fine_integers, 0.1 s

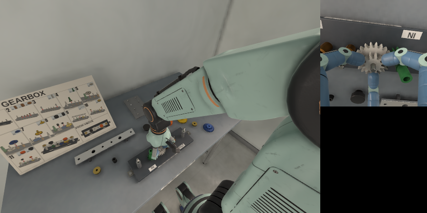R 261 6 51, 0 0 -100, 41 91 0, 28, tips 0 -23 132, 19 11 132, -19 10 132. Base. Camera 46 161 569, 58 -43 -69, -60 -80 0
26104,572,5116,-6594,-30690,7,2827,0,-2318,13177,1914,1071,13198,-1859,1041,13219,0,0,0

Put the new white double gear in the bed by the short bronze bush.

26106,572,4616,-6597,-30706,1,1350,0,-2111,13071,1515,867,12995,-1454,838,13005,1,1,0
